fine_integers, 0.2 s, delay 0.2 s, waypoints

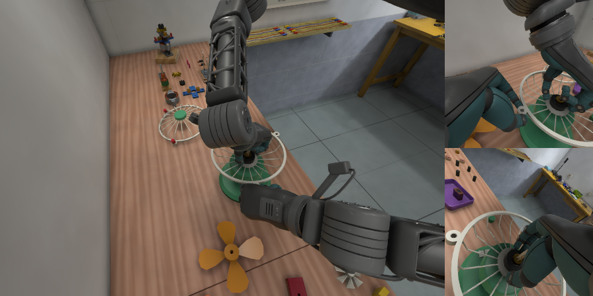R 395 0 131, 0 -1 -100, -88 -47 1, 43, tips 15 18 124, 24 75 125, 6 76 125, -10 40 66. L 422 103 146, -27 -58 -77, -91 42 0, 4, tips 15 -35 124, 16 -62 125, 7 -45 63, -10 -43 56. Base. Camera 568 296 560, -21 -61 -76, -94 34 -1
39500,20,13133,26906,-16065,30,4268,1514,1793,12441,2377,7523,12498,647,7599,12535,-1000,4046,6591,42188,10342,14574,13477,-21172,4842,369,1503,-3451,12404,1550,-6154,12499,692,-4486,6332,-989,-4330,5632,0,0,0

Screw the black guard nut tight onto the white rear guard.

39488,-87,12966,25968,-17621,132,3219,1490,2000,12446,2376,7182,12498,646,6728,12538,-1002,4057,6542,42220,10335,14553,13481,-21165,4832,0,1680,-4108,12272,1643,-5521,12318,690,-4490,6350,-986,-4246,5627,-45,-3,0
